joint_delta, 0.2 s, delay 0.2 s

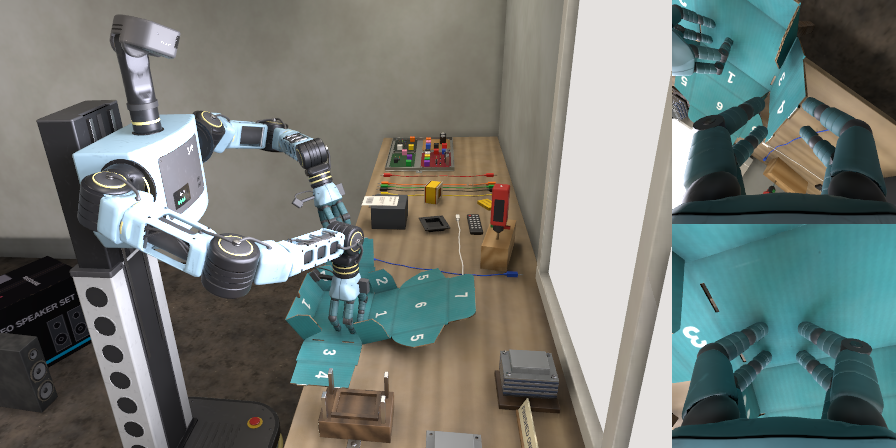R joints 69 17 -90 78 72 -79 -14, 485 -40 16, 0 0 -100, 25 97 0, 30, tips 18 -24 130, 19 22 130, -19 22 130, -19 -22 130. L joints 50 65 -58 130 65 -73 -1, 435 171 144, 32 -26 -91, -41 83 -39, 38, tips 19 26 130, 19 -28 131, -19 -27 131, -19 27 132. Torso joints 651. Base. Camera 686 -1113 776, -18 89 -42, 98 17 -6

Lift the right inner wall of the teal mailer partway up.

R495500498497497507501506t500498501i500503501m500503501r500497501 L637265446290578281395501t500500500i500500500m500499500 T498 B500500500
